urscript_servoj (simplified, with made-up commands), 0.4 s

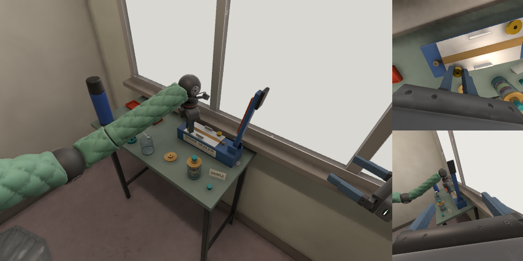R joints -1 27 22 119 -81 67 -47, 655 -392 992, 59 80 -7, 80 -59 -5, 110. L joints 45 18 -39 83 40 -108 170, 872 121 800, 0 0 -100, -71 -70 0, 21. Torso joints 679. Camera 198 -157 1408, 71 26 -65, 36 -93 1
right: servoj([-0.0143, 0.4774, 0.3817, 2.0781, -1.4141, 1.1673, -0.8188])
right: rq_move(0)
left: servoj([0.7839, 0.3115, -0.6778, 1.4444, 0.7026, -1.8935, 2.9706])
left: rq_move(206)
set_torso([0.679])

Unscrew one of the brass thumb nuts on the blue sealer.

right: servoj([-0.0141, 0.4771, 0.3811, 2.0770, -1.4142, 1.1673, -0.8196])
left: servoj([0.7982, 0.3306, -0.7098, 1.4481, 0.7331, -1.8729, 2.8009])
left: rq_move(180)
